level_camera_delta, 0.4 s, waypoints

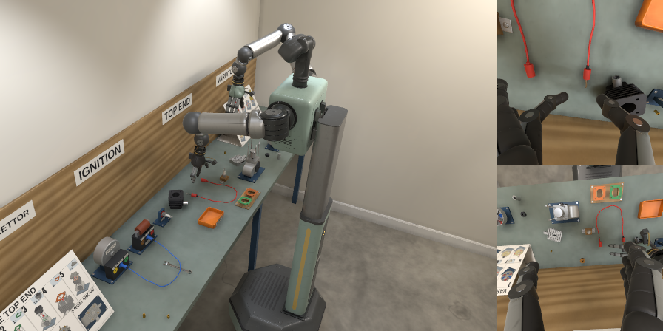R 0 936 2007, 0 100 0, -39 0 -92, 126, tips 0 -75 145, 23 74 147, 0 74 147, -23 74 147. L -194 1241 1811, -12 99 2, -27 -1 -96, 43, tips 0 35 145, 23 -102 129, 0 -26 147, -23 -101 130. Base. Camera 1362, 4 54 84, 100 -7 0

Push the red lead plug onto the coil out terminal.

R500500500500500500500 L498551480499498498493t500493500i500499500m500500500r500498498 B500500500
